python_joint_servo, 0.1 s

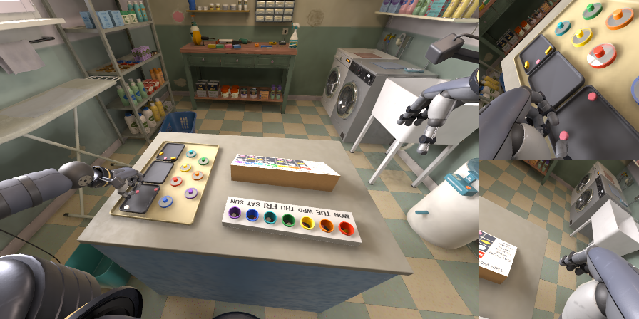R joints 92 45 -57 101 -112 101 -133, 568 -222 339, 0 0 -100, 100 0 0, 96, tips 15 -12 123, 21 106 124, 4 106 125, -13 107 122, -28 104 102. L joints 95 107 -117 109 71 -33 16, 386 542 17, 0 0 -100, -99 -10 0, 11, tips 18 -29 106, 18 -66 108, 7 -44 74, -10 -40 66, -21 -39 59. Torso joints 658. Base. Head 20 42. Camera 129 29 556, 70 25 -67, 34 -94 0
right.servo_j([1.611, 0.784, -0.991, 1.758, -1.962, 1.759, -2.329])
right.gripper.move(0.096)
right.move_thumb(0.015, -0.012, 0.123)
right.move_index(0.021, 0.106, 0.124)
right.move_middle(0.004, 0.106, 0.125)
right.move_ring(-0.013, 0.107, 0.122)
right.move_little(-0.028, 0.104, 0.102)
left.servo_j([1.662, 1.873, -2.044, 1.901, 1.237, -0.584, 0.285])
left.gripper.move(0.011)
left.move_thumb(0.018, -0.029, 0.106)
left.move_index(0.018, -0.066, 0.108)
left.move_middle(0.007, -0.044, 0.074)
left.move_ring(-0.010, -0.040, 0.066)
left.move_little(-0.021, -0.039, 0.059)
torso.move(0.658)
base.move(0.000, 0.000, 0.000)
head.move(0.347, 0.736)

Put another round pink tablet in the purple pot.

left.servo_j([1.635, 1.853, -2.042, 1.849, 1.428, -0.540, 0.003])
left.move_thumb(0.018, -0.028, 0.106)
